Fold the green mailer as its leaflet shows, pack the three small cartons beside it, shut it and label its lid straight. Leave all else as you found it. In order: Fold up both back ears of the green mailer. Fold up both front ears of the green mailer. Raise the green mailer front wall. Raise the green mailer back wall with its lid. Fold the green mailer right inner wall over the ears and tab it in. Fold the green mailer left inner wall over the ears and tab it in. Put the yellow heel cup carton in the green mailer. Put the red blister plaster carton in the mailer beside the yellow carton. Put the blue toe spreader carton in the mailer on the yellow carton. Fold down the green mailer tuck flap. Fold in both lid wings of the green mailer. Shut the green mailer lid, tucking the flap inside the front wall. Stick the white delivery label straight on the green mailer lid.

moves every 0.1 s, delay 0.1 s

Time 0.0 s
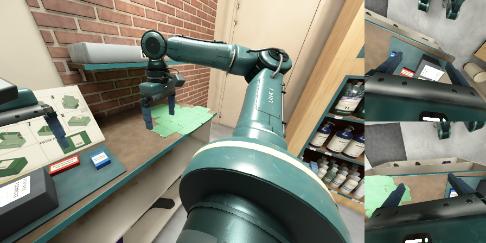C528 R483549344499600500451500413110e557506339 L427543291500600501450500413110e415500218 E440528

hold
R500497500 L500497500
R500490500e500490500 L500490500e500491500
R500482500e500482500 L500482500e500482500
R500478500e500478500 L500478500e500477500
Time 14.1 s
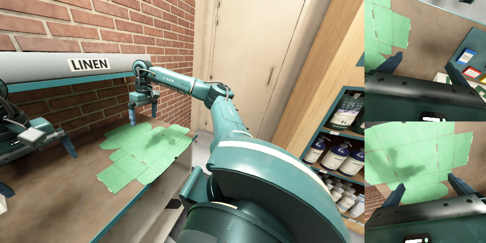C528 R456564373489599498450493414110e534532358 L415564304496599511449507414110e411513225 E440528

B507464492
B506466493
B506467493
B505469494
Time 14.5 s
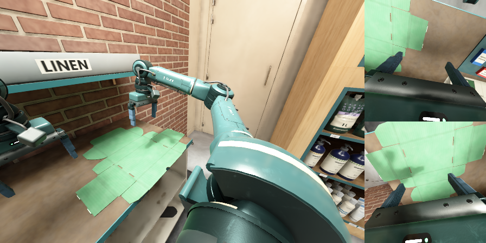C528 R456564373489599498450493414110e533532356 L415564304496599511449507414110e411513223 E440528

B505471494
B504474495
B504477495
B504479496
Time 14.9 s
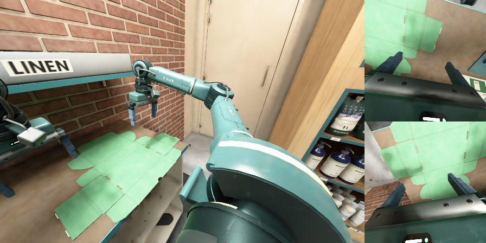C528 R456564373489599498450493414110e533532357 L415564304496599511449507414110e411513224 E440528

B504482496
B503485497
B502488497
B501491498
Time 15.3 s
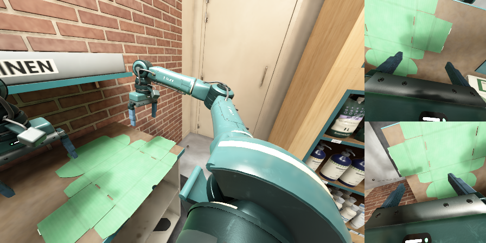C528 R456564373489599498450493414110e533532356 L415564304496599511449507414110e411513223 E440528

B501494499
hold
hold
hold
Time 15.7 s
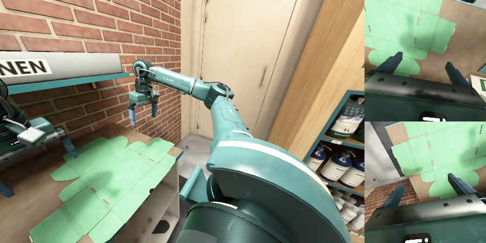C528 R456564373489599498450493414110e533532356 L415564304496599511449507414110e411513223 E440528

hold
hold
E506501
E524505
E554511
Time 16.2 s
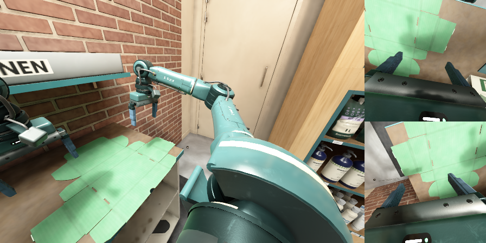C528 R458563374489599499449493414110e534532356 L416564305496599511448507415110e411513224 E440528

E588517
E618523
E640528
E652530
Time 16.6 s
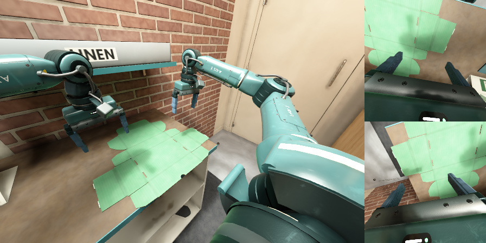C533 R524562379489599504417493444110e586530330 L457562334501599511416507446110e418511263 E466533

E652530
E639528
E616523
E584517
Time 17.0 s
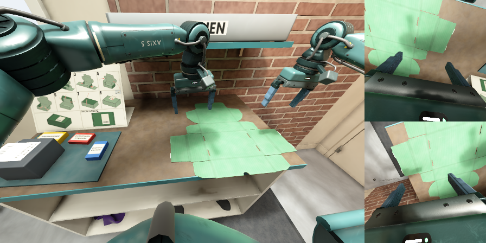C540 R606559340493599509400493501110e628527264 L525559341507599509400507503110e452508305 E500540

hold
hold
hold
hold
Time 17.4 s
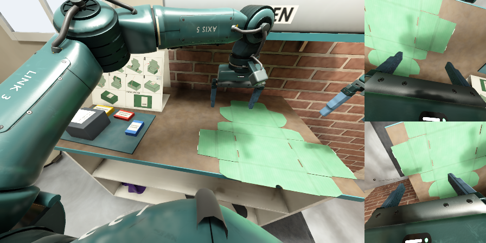C542 R622558321495599510402493518110e632527243 L543558336509599507402507519110e465508312 E510542

hold
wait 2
R502510509500500500488 L502510509500500500488
R504519518500500500474 L504519518500500500474
R505526523 L505526524
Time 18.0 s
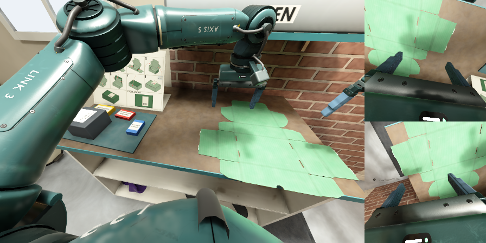C542 R623561323495599510402493518102e632527246 L544561338509599507402507519104e467510314 E510542

R506527524500501500474 L505526525500500500471
R506528524 L505527525
R506529524500500499483 L505529525500500500480
R505531520 L505532521
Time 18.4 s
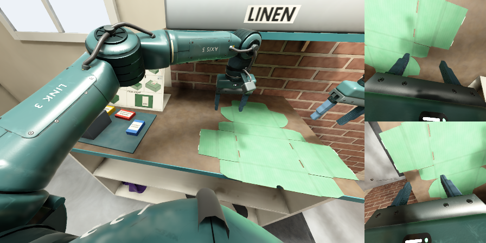C542 R625572333494599510402493519067e629529254 L546572348509599507402507519068e473519314 E510542

R504533516500500500497 L504534516501501500496
R503532509 L502532510
R501527504 L500527505
R500516501 L500516501
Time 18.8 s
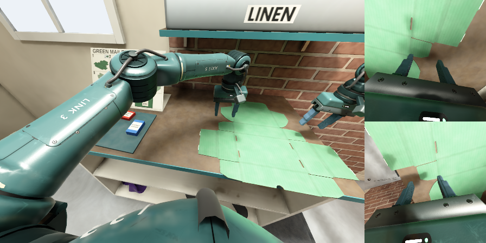C542 R626586339494599509402493518060e628534258 L547585354509599507402507520060e476527315 E510542

R500506500
hold
L500500500
R500502500 L501503500499500500500
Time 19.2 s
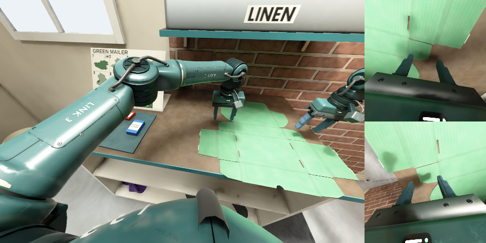C542 R626588339495599510402493518060e628534258 L547588354509599507402507520060e476528315 E510542

R499516502496499501500 L505516499496500501500
R499530504492499501500 L509529498492500502500
R498532504493499501500 L508531499493500502500
R498523502 L505523500
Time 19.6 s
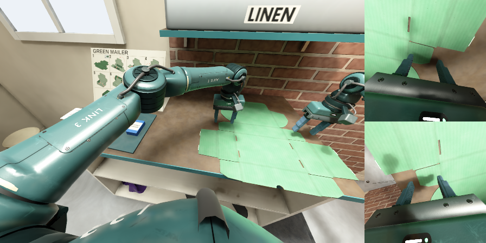C542 R626597340494600502402493518060e625537263 L549596354507600500402507519060e485537311 E510542

R499511500 L501511500
hold
R500505500 L500503500
hold
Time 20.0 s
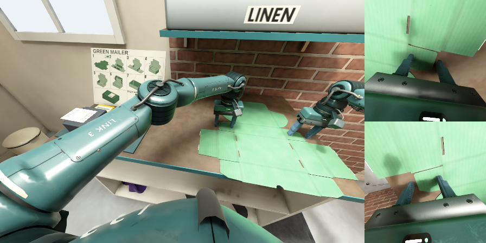C542 R626600341494600502402494517060e625538264 L550600354506600499402506519059e486538311 E510542

R499504501 L501503500
R497503501e499497501 L503502499
R494501501 L506501499
R492501502 L508501498
R491501502 L508501498
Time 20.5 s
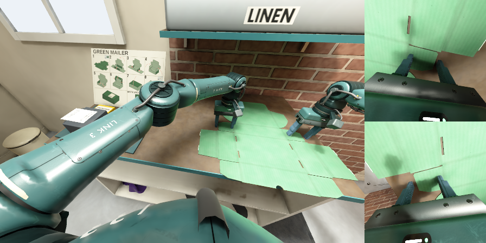C542 R625601341494600501402494518061e625538264 L551601354506600499402506519060e489539309 E510542

R490501502 L503501500
R489501503 L497501501
R482501505500499502500 L489501503
R475501507 L482501505
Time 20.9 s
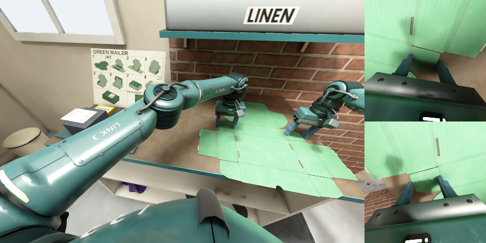C542 R622601341495600501402495518063e624538265 L551601354506600499402506519060e486539311 E510542

R468501509 L475501508
R464501511 L471501509
R460501512 L467501510499500499500
R457501512 L464501510
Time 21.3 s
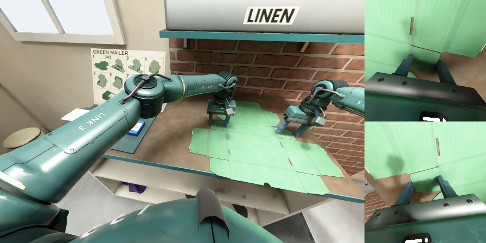C542 R612601344495600501402495517062e621538269 L540601357506600499402506519060e472536317 E510542

R456500512 L462501510
R456500512 L462501510
R458500512500500502500 L465501509
R461501511 L468501509
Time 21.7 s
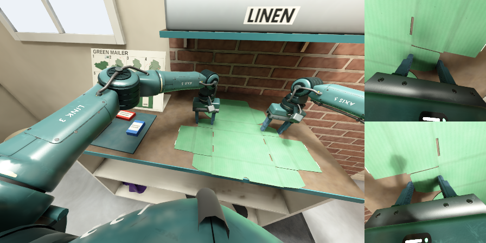C542 R596601348495600501402495517062e617538275 L524600362506600499402506519060e457534321 E510542

R466501510e487497514 L473501508e476496502
R471500508 L478501506e481496501
R478500506 L484501504
R484500504 L491501502
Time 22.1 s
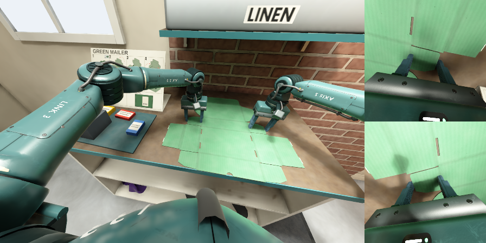C542 R585600352495600501402495518062e612536280 L513600365506600499402506519061e449532322 E510542

R490496502500499500500 L497497501500500501500
R492491502499499498500 L500492500500500503500
R493487501499500496500 L504487499501500504500
R493487501499500495500 L507486498501500505500
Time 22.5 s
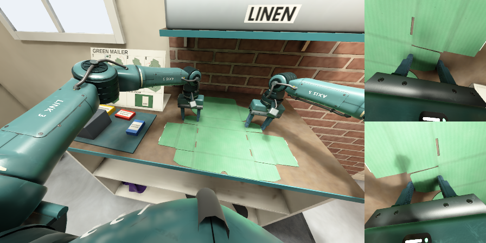C542 R583598352497600500401497517062e611535281 L511598365503600499402503519061e450531322 E510542

R492488501499500494500 L509488498501500506500
R491489502499500495500 L509489498501501506500
R491491502500499497500 L509491497501501503500
R493494501500499501500 L507494498
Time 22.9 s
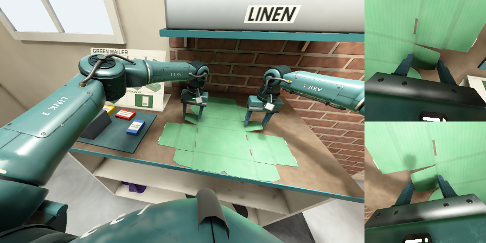C542 R581593352507600498402508518062e607531284 L513593365492600501402492519062e457527321 E510542

R502500500501500506500 L498501500499500494500
R510506499502500511500 L491506501498500489500
R513512498503500513500 L487513502497500487500
R512515498503500512500 L489515502497500488500
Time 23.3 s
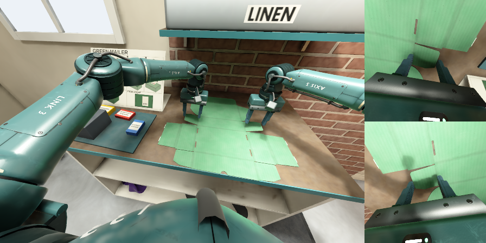C542 R582593352501600499401501517060e610532282 L512593365499600500402499519060e452528321 E510542

R506514499502500509500 L494515501498500491500
R501511500501500506500 L500511500499500493500
R495505501501500504500 L504506499499500496500
R493501501501501503500 L507501499499500497500
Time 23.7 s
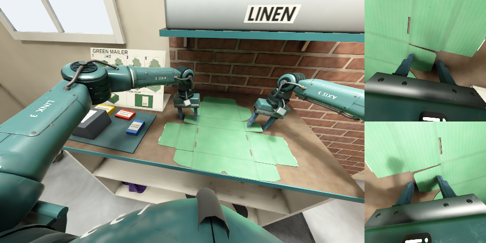C542 R585599352487599502402487516060e614537278 L509599365513599498403513519060e443532322 E510542

R493498501501500503500 L508499498500500496500
R495495501502500504494 L507496498500500495494
R496488501503500508500 L505488499500500491500
R495481501504500512483 L505481499499500487486
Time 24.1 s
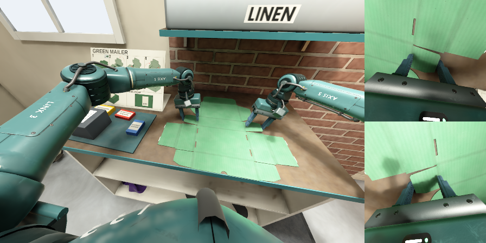C542 R583598352481598504403481517058e616538276 L511598365519598497404519519056e440533322 E510542

R491478502505499516500 L509478498499501484500
R487479502505499517486 L513480497498501482486
R487482503504500516500 L514483497498501483500
R485484503504500514492 L515484497499501486492
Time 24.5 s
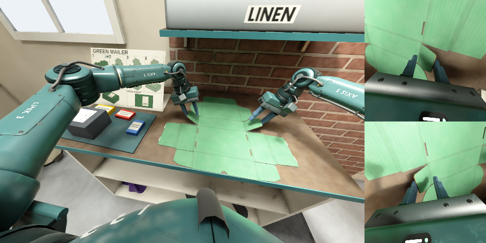C542 R579589352461592510409460514034e619539273 L514589364540591495410540519034e432535321 E510542

R481490503503500507500 L519490496e503498500
R477497504502500500500 L524496495501500500500
R473503505501500496500 L527503495503500504500
R474509505500500495500 L526508495503499504500
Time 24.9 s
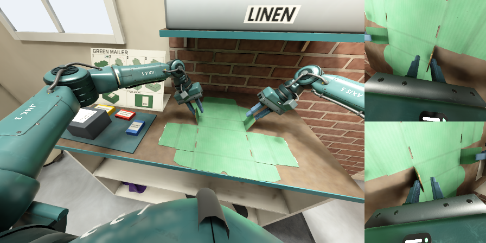C542 R571586354454588513413453513028e617539274 L523586363547588496414547520028e437533322 E510542

R475513505501500496500 L524514495502499503500
R478517504501500497500e493500509 L522517496502500502500
R483520503501500497500 L517520497502500502500
R488520502501500497500 L512520498502500502500
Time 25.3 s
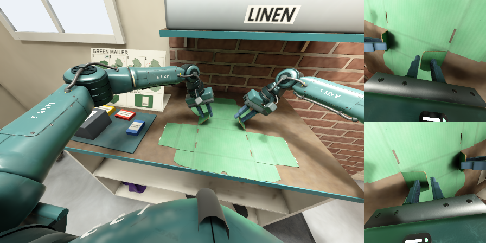C542 R561592356459590514410458512028e614539279 L533592361543590499412542521028e446535322 E510542

R494515501 L506514499502500501500
R498508500501500499500 L503508499
R499503500501500500500 L501504499501500500500
hold
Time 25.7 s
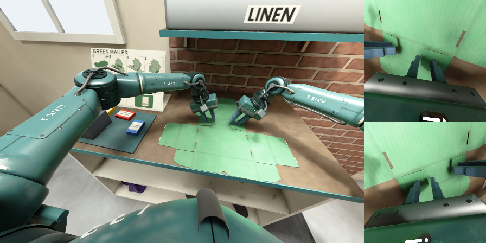C542 R559596356462591516409460512028e613541279 L535596360541591501411540522028e448536322 E510542

hold
R500496500500500499500 L500497500500500500500
R500489500501500498500 L500491500501500501500
R500481500501501497500 L500482500502500502500
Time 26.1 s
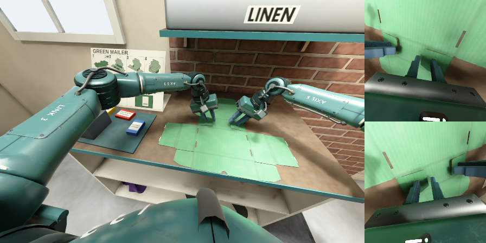C542 R559595356463591516409461511028e613539279 L535595360541591502411539522028e448535322 E510542

R500475500501501496500 L501475500503499504500
R499471500500500493500 L501470500503499506500
R498470497499500492509 L500470496502499508508
R495480481494501492500 L496480481497499510500
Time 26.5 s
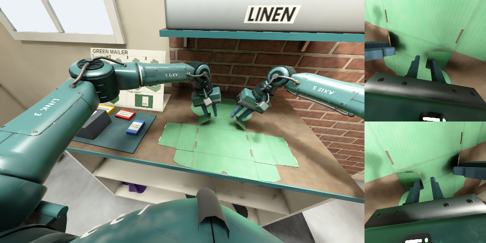C542 R559586356469593517406467512028e613535280 L535586360536593505409534522028e450529322 E510542

R494492464490501494510 L492492464493499510510e502483497
R499500460490500495500 L487500462493500508500
R505502464494500496504 L482502469496500506504
R508503468496500497500e514495483 L480504473497500505500
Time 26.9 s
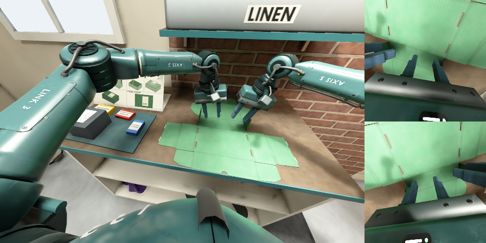C542 R558581343479598507404478516044e615529276 L531581347522598499404522520044e448521320 E510542

R509504468496500497503 L480503474498500504503
R511504469497500497500 L479504475498500503500
R513506470498500497503 L477505478499500503503
R515506471499500497500 L476506479500500503500
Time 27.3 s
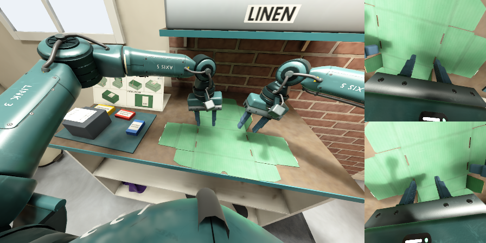C542 R562583329484599503403483517051e621529268 L522583336517599497403517519050e440519319 E510542

R515506471499500497503 L475506478500500503503
R515506471499500497500 L475506478500500503500e480492495
R515506471499500497503 L475505478500500503503
R516506470499500497500 L475505478500500503500
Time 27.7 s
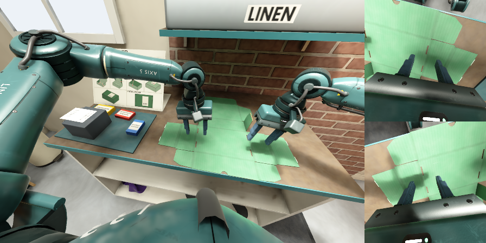C542 R568585317488599502402487517057e627530258 L512585327513599498403513519056e431516317 E510542

R516506470499500497503 L474506478500500503504
R517506467499500497500 L472507476501500504500
R517507466499500497500 L472507475500500504500
R511505477 L481504483
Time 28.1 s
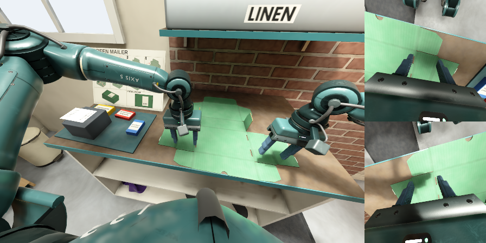C542 R575587306491600502402491517060e631532249 L502588319509600499402509519060e424515316 E510542

R504502492 L493501494500500501500
L499501500
hold
R499502500 L501503499
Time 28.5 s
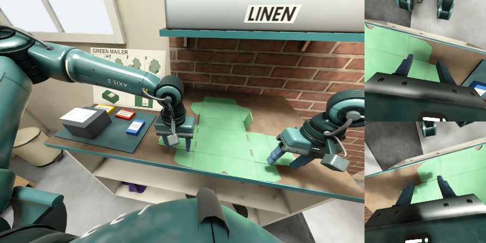C542 R578589300493600501402493517060e633533243 L497589315507600499402507519060e421515314 E510542

R497515499 L504515499
R495528499e499503505 L507528499e512510507
R495529499 L506529499
R497521499 L503522499
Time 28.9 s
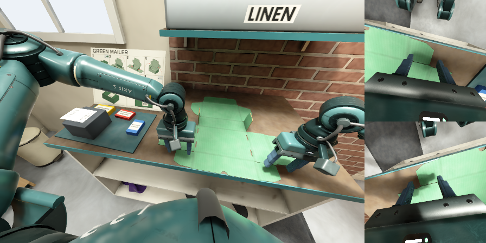C542 R576595300493600501402493517060e633534244 L499595314507600499402507519060e423517316 E510542

R499512499 L501511499
L501504500
hold
hold
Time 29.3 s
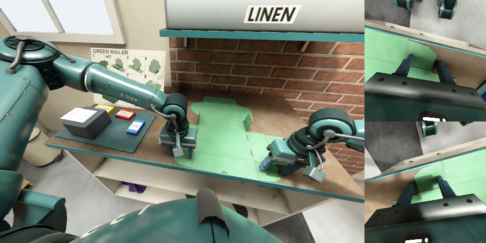C542 R576600300493600501402493517060e633535246 L500600314506600499402506519060e426520318 E510542

R497502501 L503502499
R494501502 L506501499
R492501502500500500500 L509501498
R492500502 L509500498
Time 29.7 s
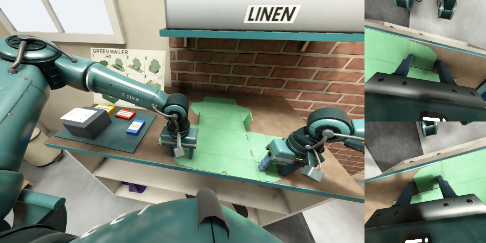C542 R575600300494600501402494517061e632535247 L501600314505600499402506519061e428519318 E510542

R494496501500500499500 L506496499500500500500
R496491501499500498500 L505491499500500502500
R495487501499500496500 L506487499501500504500
R493487501499500495500 L508486499501500505500
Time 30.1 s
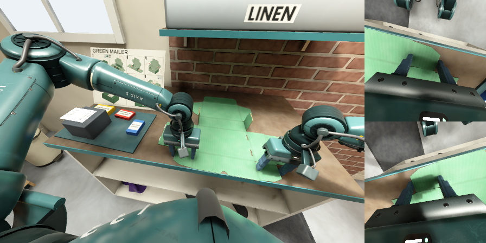C542 R573598300497600500402497518062e631534249 L502598314503600499402503519062e430518318 E510542

R492488501499500494500 L509487499501500505500
R491489501499499495500 L510488498501501504500
R491491501 L509491498500501502500
R494495501 L507494499500500499500
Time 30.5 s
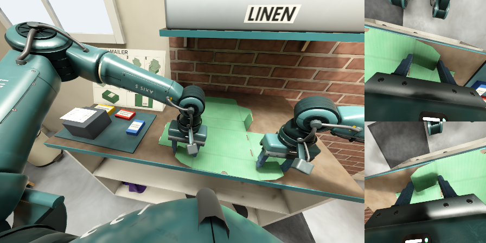C542 R572593300508600499402508517063e628530257 L504593313492600502402492519063e437514318 E510542

R502501500501500506500 L499500500499500493500
R510506498502500511500 L491505502498500489500
R513512498503500513500 L488512502497500487500
R511515498503500512500 L489515501498500488500e466513496
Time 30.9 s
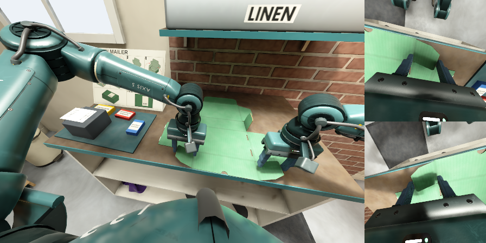C542 R574594300499600500402499517060e632533248 L502593314501600500402501519060e428517317 E510542

R505514499502501510500 L494515501498500490500
R501511500501501507500 L500511500499500493500
R496506501500500504500 L505506499499500496500
R493501502500500503500 L507501499499500497500
